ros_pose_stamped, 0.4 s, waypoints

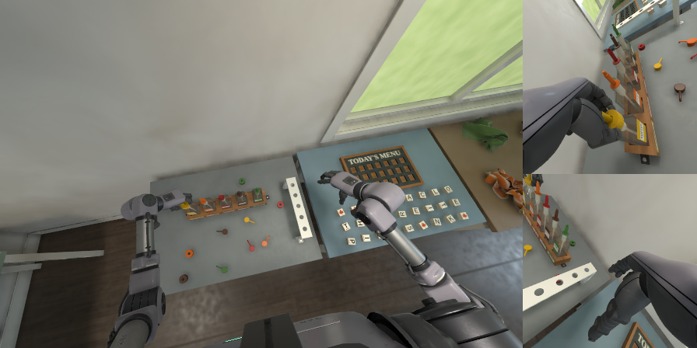R 350 -330 1091, 0 0 -100, 91 42 0, 96, tips 15 -12 123, 26 105 124, 5 106 125, -16 106 122, -40 102 103. L 453 312 952, 0 1 -100, -45 89 1, 29, tips 15 -24 124, 22 -68 125, 5 -68 125, -12 -43 56, -28 -40 51. Base. Camera 215 -11 1789, 35 -7 -93, -20 -98 0
right_pose: {position: {x: 0.3498, y: -0.3295, z: 1.0912}, orientation: {x: 0.538, y: 0.843, z: 0.000, w: 0.000}}
right_gripper: {position: 0.0960}
right_thumb: {thumb_x: 0.0150, thumb_y: -0.0121, thumb_z: 0.1231}
right_index: {index_x: 0.0259, index_y: 0.1055, index_z: 0.1244}
right_middle: {middle_x: 0.0050, middle_y: 0.1064, middle_z: 0.1253}
right_ring: {ring_x: -0.0161, ring_y: 0.1062, ring_z: 0.1217}
right_little: {little_x: -0.0397, little_y: 0.1020, little_z: 0.1032}
left_pose: {position: {x: 0.4529, y: 0.3124, z: 0.9516}, orientation: {x: -0.229, y: 0.973, z: 0.007, w: 0.002}}
left_gripper: {position: 0.0294}
left_thumb: {thumb_x: 0.0147, thumb_y: -0.0239, thumb_z: 0.1241}
left_index: {index_x: 0.0224, index_y: -0.0685, index_z: 0.1249}
left_middle: {middle_x: 0.0050, middle_y: -0.0683, middle_z: 0.1252}
left_ring: {ring_x: -0.0118, ring_y: -0.0428, ring_z: 0.0558}
left_little: {little_x: -0.0277, little_y: -0.0397, little_z: 0.0510}
base: {forward: 0.0000, left: 0.0000, turn_left: 0.000}

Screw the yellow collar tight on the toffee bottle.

right_pose: {position: {x: 0.3503, y: -0.3300, z: 1.0916}, orientation: {x: 0.538, y: 0.843, z: 0.000, w: 0.000}}
right_thumb: {thumb_x: 0.0150, thumb_y: -0.0120, thumb_z: 0.1231}
right_index: {index_x: 0.0259, index_y: 0.1054, index_z: 0.1244}
right_ring: {ring_x: -0.0161, ring_y: 0.1062, ring_z: 0.1218}
left_pose: {position: {x: 0.4537, y: 0.3125, z: 0.9513}, orientation: {x: 0.223, y: 0.975, z: 0.002, w: 0.000}}
left_gripper: {position: 0.0147}
left_thumb: {thumb_x: 0.0168, thumb_y: -0.0488, thumb_z: 0.1165}
left_index: {index_x: 0.0215, index_y: -0.0568, index_z: 0.1219}
left_middle: {middle_x: 0.0050, middle_y: -0.0557, middle_z: 0.1204}
left_ring: {ring_x: -0.0117, ring_y: -0.0433, ring_z: 0.0559}
left_little: {little_x: -0.0275, little_y: -0.0402, little_z: 0.0506}
base: {forward: -0.0002, left: 0.0000, turn_left: 0.000}
